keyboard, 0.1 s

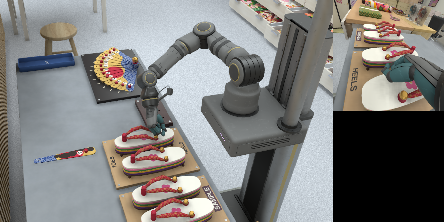R 27 932 1101, 48 87 -8, -33 10 -94, 0, tips 29 54 85, 17 35 54, 4 34 53. Base. Camera 984, 3 60 80, 100 -5 0

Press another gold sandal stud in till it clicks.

> f2
